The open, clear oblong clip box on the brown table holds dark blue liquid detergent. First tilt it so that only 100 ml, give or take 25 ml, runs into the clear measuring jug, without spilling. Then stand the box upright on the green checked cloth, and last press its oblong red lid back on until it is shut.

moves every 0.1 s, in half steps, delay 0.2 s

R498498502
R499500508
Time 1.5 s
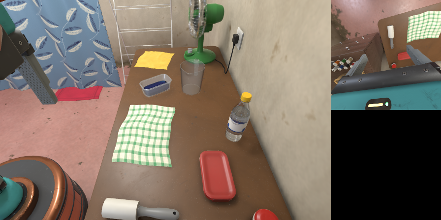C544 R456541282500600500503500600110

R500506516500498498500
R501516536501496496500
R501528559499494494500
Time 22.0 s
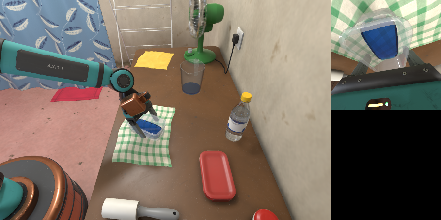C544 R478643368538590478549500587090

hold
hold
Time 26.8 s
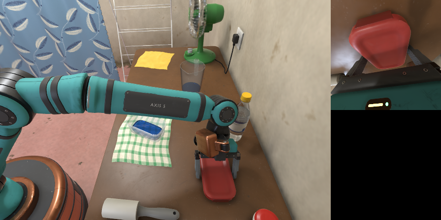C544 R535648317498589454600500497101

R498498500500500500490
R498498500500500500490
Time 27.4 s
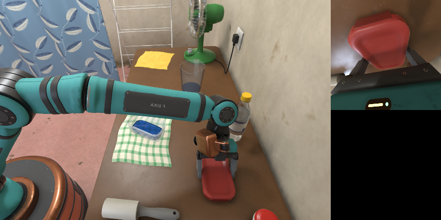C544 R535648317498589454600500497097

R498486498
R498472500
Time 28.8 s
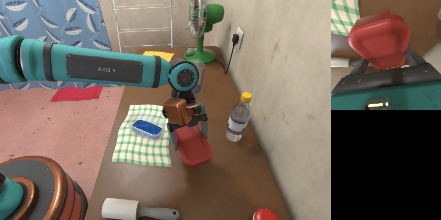C544 R513625337514593467592500539097

R409478577513452508500
R407480577513452510500
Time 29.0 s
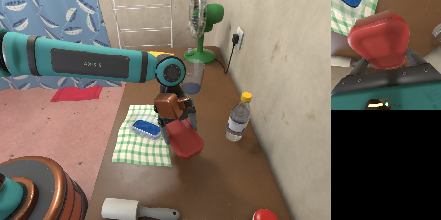C544 R506623344516595473586500551097

R408486575513454510500
R410490575510454512500
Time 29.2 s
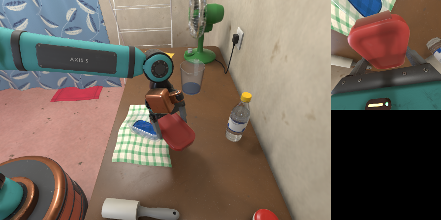C544 R499622350517596478578500563097

R415500568509458509500
R426510560507462509500
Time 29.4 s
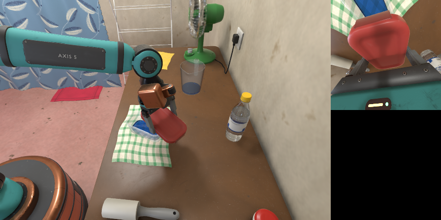C544 R491620356517597483569500572097

R447520541505474507500
R470524522
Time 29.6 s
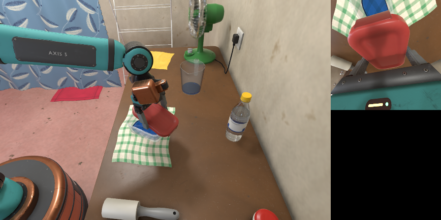C544 R484620362516598488559500581097

R487520508502494502500
hold
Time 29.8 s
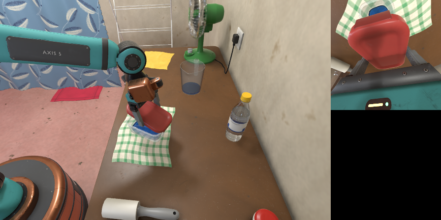C544 R479622367515598491552500586097

hold
hold
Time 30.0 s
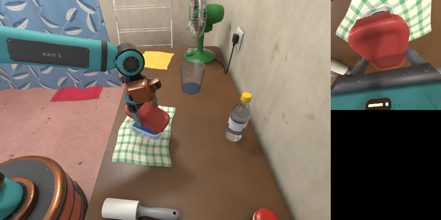C544 R478624368515599492550500587097

hold
R498500498
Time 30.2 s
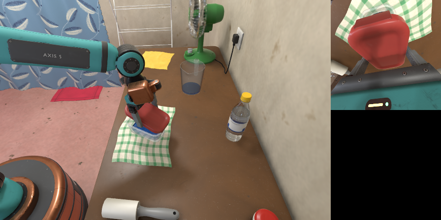C544 R478625368515599492549500587097

R498504498
R496508497
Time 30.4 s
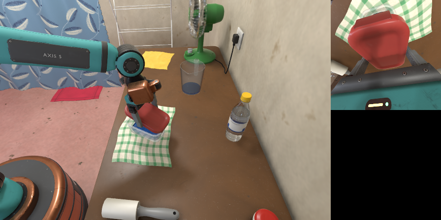C544 R478625368515599492549500587097

R496512499
R496512499
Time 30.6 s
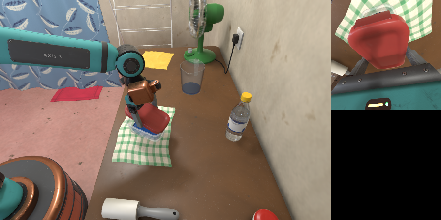C544 R478625368515599492549500587097

R498512500
R498512498
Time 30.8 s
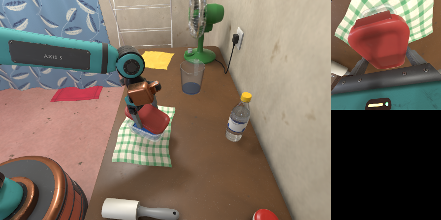C544 R477626368514599492549500587097

R498512500
R496512499
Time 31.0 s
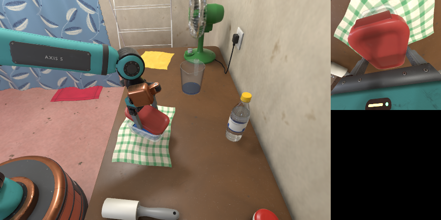C544 R477627368515599492549500587097

R494510501
R492508501
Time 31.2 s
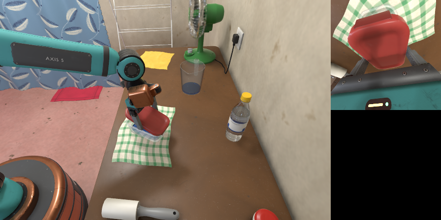C544 R477629368515599492549500587097

R490506502
R489502504
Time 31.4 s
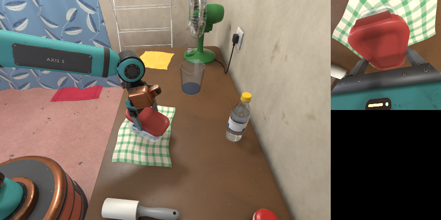C544 R477630368514599492549500587097

R489500504
R489500504498500498500
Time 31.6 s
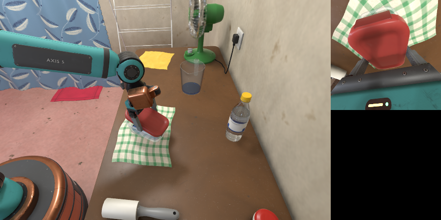C544 R476631368515599492549500587097

R491502503497500493500
R494506501494500489500
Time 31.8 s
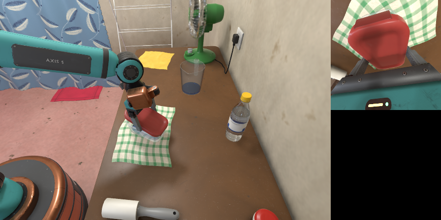C544 R476631369515599492549500587097

R494508501492500485500
R494508501492500485500
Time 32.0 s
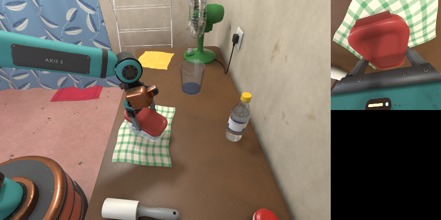C544 R475631369516598491549500587097

R494508501493500483500
R496508499493500483500
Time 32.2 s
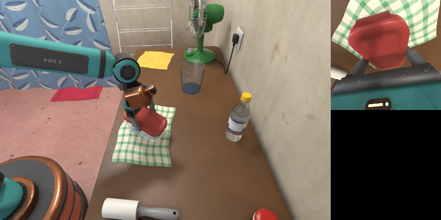C544 R475632369519597489549500587097

R496508499491500482500
R496508499490500484500
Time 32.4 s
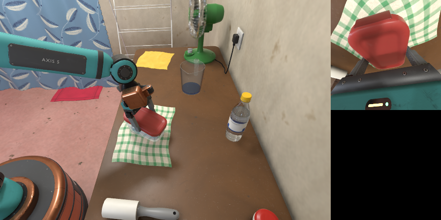C544 R474633370524596486549500587097

R496510499490500484500
R498508500492500485500
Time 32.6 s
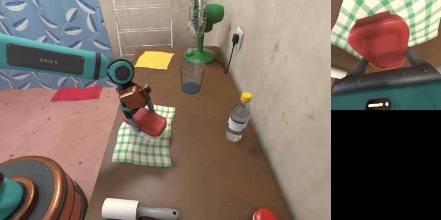C544 R474634370529594484549500587097

R498508500492500487500
R498506500494498489500
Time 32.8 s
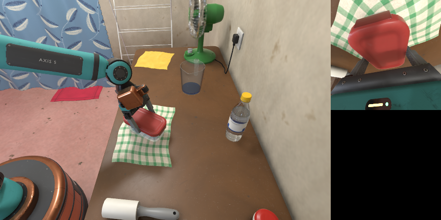C544 R474635370533593481549500587097

R498504500495498491500
hold
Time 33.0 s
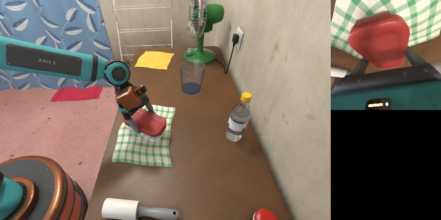C544 R474636370537591479549500587097

hold
hold
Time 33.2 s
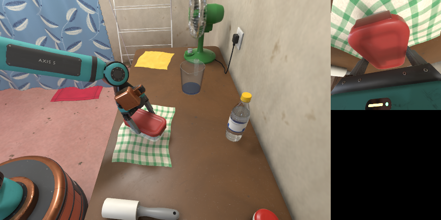C544 R474637370539589478549500587097

hold
hold
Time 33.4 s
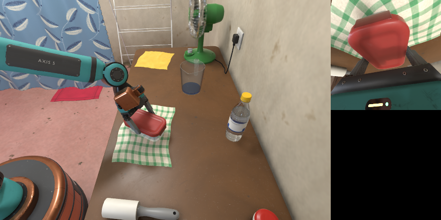C544 R474637370540589478549500587097

R498500498
R498504498
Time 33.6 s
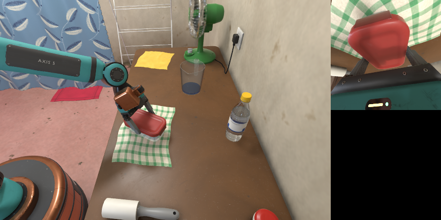C544 R474637370540589478549500587097

R498508498
R498510500
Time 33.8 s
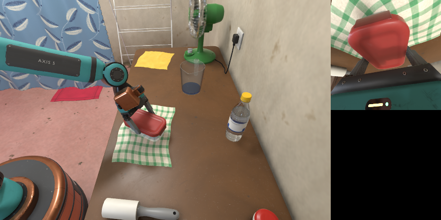C544 R474637370540589478549500587097

R498512498
R498514498
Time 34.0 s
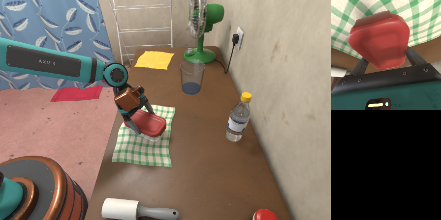C544 R474637370540589478549500587097

hold
hold
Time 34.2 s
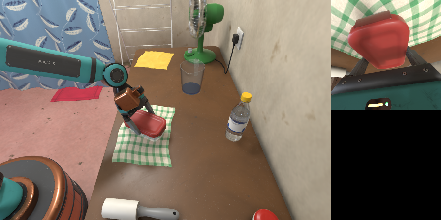C544 R474638370541589478549500587097

R498504498
R498498498
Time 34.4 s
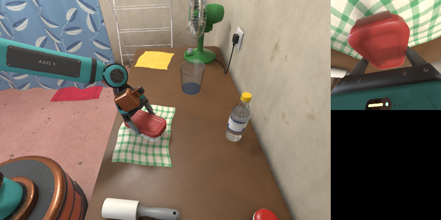C544 R474638370541589478549499587097

R498492498
R496490499
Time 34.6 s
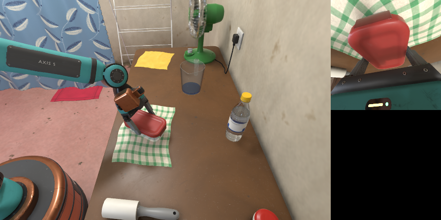C544 R474638370541589478549499587097

R498490500
hold
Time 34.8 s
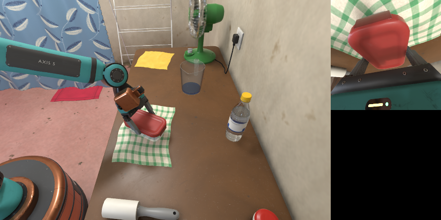C544 R474637370540589478549500587097

hold
hold
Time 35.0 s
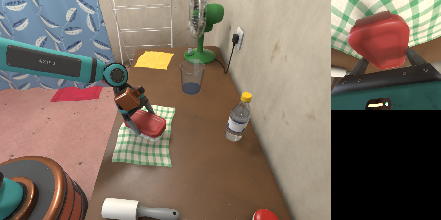C544 R474637370540589478549500587097

R498494498
hold
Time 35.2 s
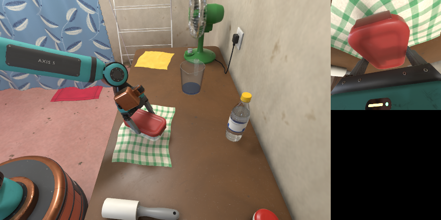C544 R474637370540589478549500587097

hold
hold
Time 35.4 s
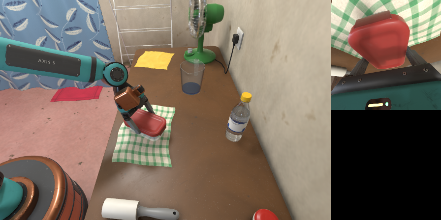C544 R474637370540589478549500587097

R498500498
R498504500
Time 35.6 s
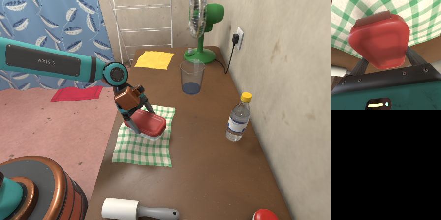C544 R474637370540589478549500587097

hold
R498502500500500500513
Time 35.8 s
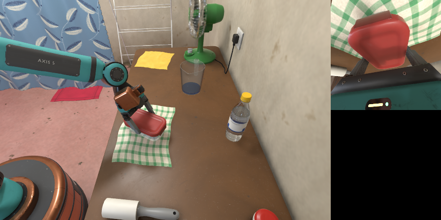C544 R474637370540589478549500587097

hold
hold
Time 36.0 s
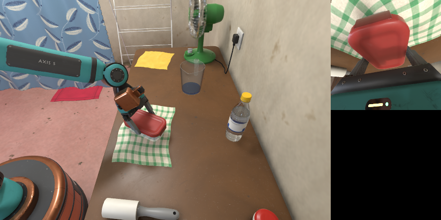C544 R474638370540589478549500587097

hold
R498496498
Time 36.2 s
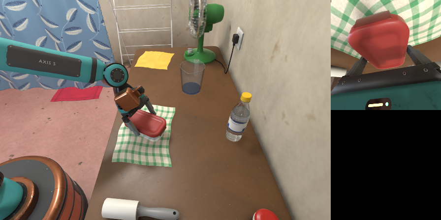C544 R474638370540589478549500587110

R496486499
R492474501
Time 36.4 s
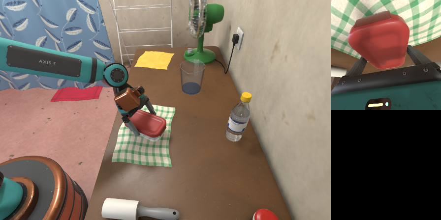C544 R474638370540589478549500587110

R485452506
R476432511
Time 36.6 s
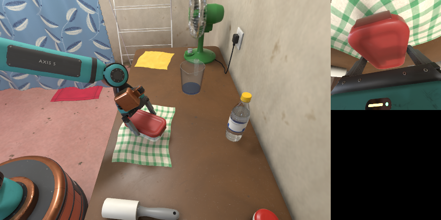C544 R474637370540589478549500587110

R459414520
R445406528
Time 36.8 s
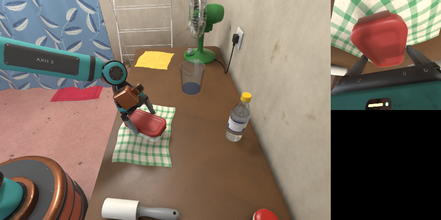C544 R473635370540589478549500587110

R436408533
R438420533
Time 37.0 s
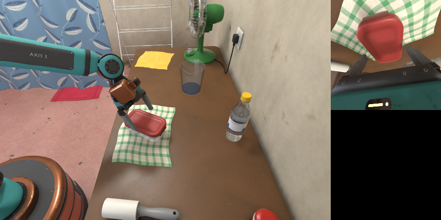C544 R471628372540589478549500587110

R450442525
R465462519
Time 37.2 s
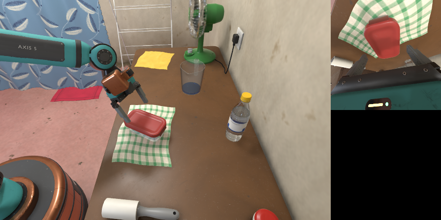C544 R466621374540589478549500587110

R480478509
hold
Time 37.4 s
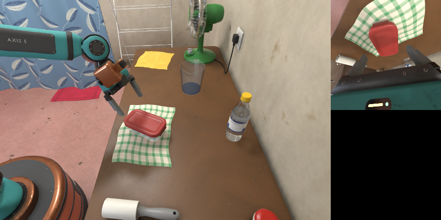C544 R461615377540589477549500587110

hold
hold
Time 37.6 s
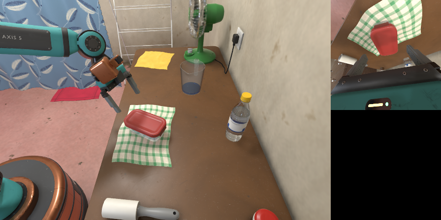C544 R459613378540589477549500587110

hold
hold
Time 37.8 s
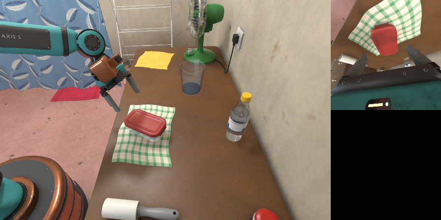C544 R459613378540589477549500587110

hold
hold
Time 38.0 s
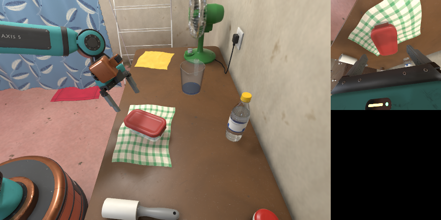C544 R459613378540589478549500587110

hold
hold
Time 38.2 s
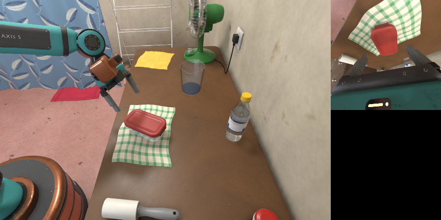C544 R459613378540589478549500587110

hold
hold
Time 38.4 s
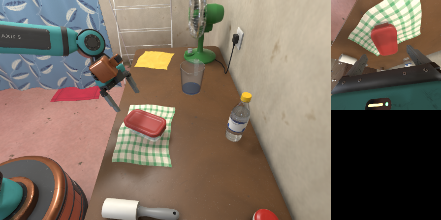C544 R459613378540589478549500587110

hold
hold
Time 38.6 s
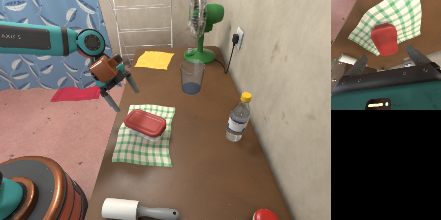C544 R459613378540589478549500587110

hold
hold
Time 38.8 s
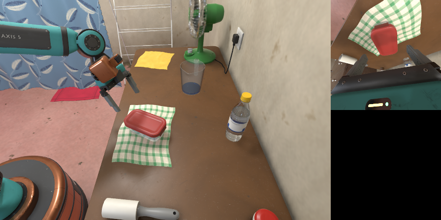C544 R459613378540589478549500587110

hold
hold
